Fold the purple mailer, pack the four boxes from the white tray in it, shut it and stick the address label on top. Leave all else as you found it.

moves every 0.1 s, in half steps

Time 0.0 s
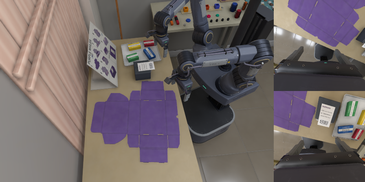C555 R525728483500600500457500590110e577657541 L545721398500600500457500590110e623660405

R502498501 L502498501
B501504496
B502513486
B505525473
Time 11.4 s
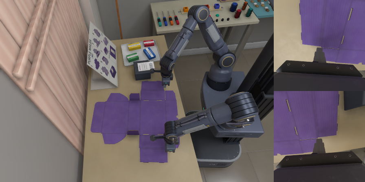C555 R535776447500600501503499600000e576671492 L532776341499600498502502600000e589665342

R560528513 L560526487494500500500
R530530506502498500500 L530532494
R510522502 L508524500
hold
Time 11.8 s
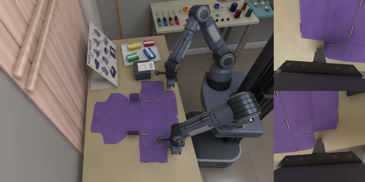C555 R541781448500600503502497600000e577670492 L538782340500600497502503600000e590664342

R502500500
hold
L502498500
hold
hold
L502500500
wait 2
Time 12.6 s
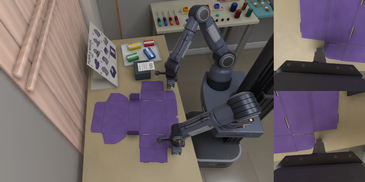C555 R541781448500600503502497600000e577670491 L538782340500600496502504600000e590664341

L500498500
hold
R500504500 L502504502
R500514498 L502512504
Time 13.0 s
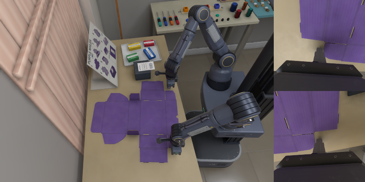C555 R540782448500600503502497600000e577670491 L538782340500600496502504600000e590664341

R502516496 L502516504
R502512494 L502512506
R502506492 L502506510
R502504490500502500500 L502504514
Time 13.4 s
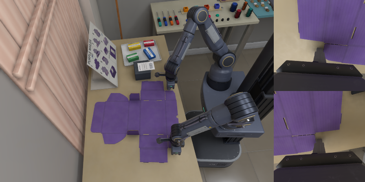C555 R540784447500600504502496600000e575671490 L538784341499600496502504600000e588665342

R502502488 L502502516
R500500488 L502500512
R500494492 L502494508
R500482492 L502482508
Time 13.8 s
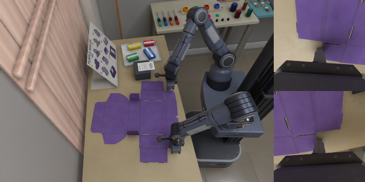C555 R540784446500600504503496600000e574671489 L538783342500600496502504600000e588665342

R502472492 L502472510
R502466488 L502468514
R502466486 L502466516
R500464482 L502464520
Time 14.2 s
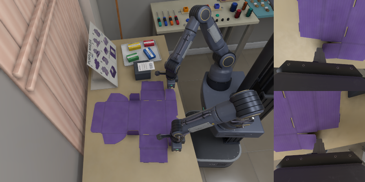C555 R540777445500600504503496600000e578669490 L538777343500600495502505600000e593663343

R500478492 L502478510
R500504512 L502506490
R502528522 L500530478
R502542518 L500542484
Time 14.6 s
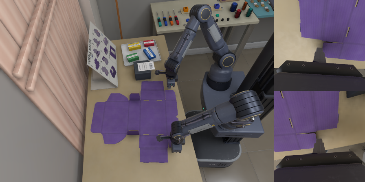C555 R540779447500600503503497600000e578669491 L538779341500600496502504600000e592663342

R502536502 L502536500
R502520490 L502518512
R502498486498500500500 L502496516502500500500
R502482490494500500500 L502482514506500500500
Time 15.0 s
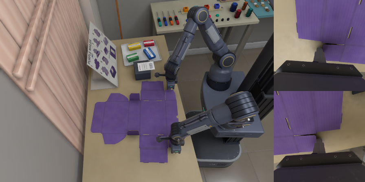C555 R540782446500600503503497600000e575671489 L538782342500600497502503600000e589664342

R500470484488500502500 L502472518512500500500
R500466478484500502500 L502466524516500500500
R499462468478500500500 L503462532520500500500
R499462460476500500500 L503464540524500500500
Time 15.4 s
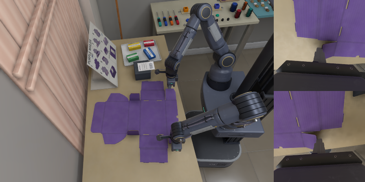C555 R540775442500600492503508600000e579669493 L538775346500600508502492600000e594663341

R499466452474500502500 L503468550526500500500
R499472442476500502500 L503474558524500500500
R499480440482500500500e490508502 L503482562518500500500
R501486430486500500500e478512488 L503486570514500500500
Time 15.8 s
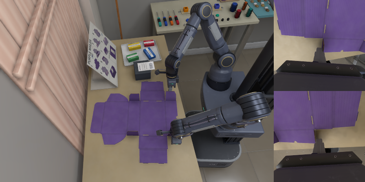C555 R540770430500597477503523597000e580669496 L538770358501597523502477597000e597662340

R501504426490500500500 L505504576510500500500
R501526428 L503524574
R499542436 L503540566
R499550454 L503548548
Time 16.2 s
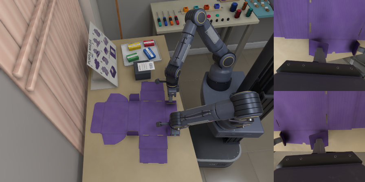C555 R540776415500597475503525597000e572673487 L539776372501597526502474597000e592663342

R502546470 L503546532
R502534488 L502534514
R502520498 L502520506
R502508502
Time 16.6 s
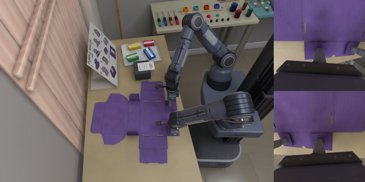C555 R539782413499597474503526597000e567676482 L539782375500597526502474597000e586665343

R502494508500500500500 L502496496
R502470518 L502472484
R503448536502500500500 L501450466496500500500
R505440552508500500500 L501440450492500500500
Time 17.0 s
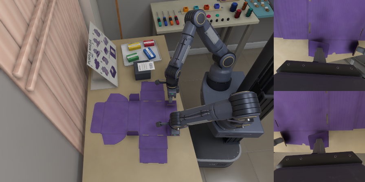C555 R540775418499597475503525597000e572673486 L539775370501597524502476597000e591664342

R505448562514500500500 L501448440488500500500
R503460560514500500500 L501460440484500500500
R503462552516500500500 L499460450482500500500
R503454538520500500500 L499452466480500500500
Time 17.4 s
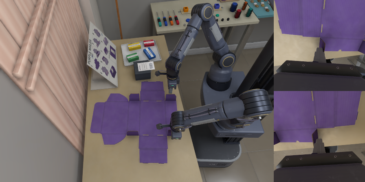C555 R540766429500599486503514599000e580668491 L538765359501599513502487599000e599661342

R502458522518500500500 L502458478482500500500
R502478508510500500500 L502478490
R502496502
hold
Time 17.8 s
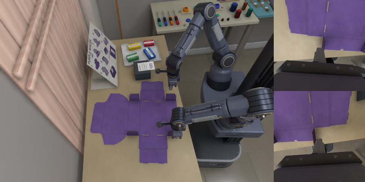C555 R540761431500600493503507600000e583666490 L538761356501600507502493600000e603659343

hold
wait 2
L502500504
hold
hold
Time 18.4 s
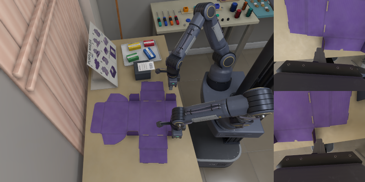C555 R540761431500600493503507600000e583666490 L538762357501600507502493600000e603659343

hold
R502500498500476500540e486510508 L490496522504526504540
R502500494500454500540 L477492546508552508540
R500500494498444498540 L469492557510562510540
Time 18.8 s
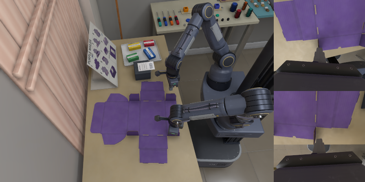C555 R540762430502600493481507598006e581667491 L535761363499599511527490596000e601660343

R502500494498444498540 L471492554510562510540
R504502494500444500540 L471492554510562510540
R502500494500444500540 L471496558510562510540
R502500494498442500540 L469500565512562512540
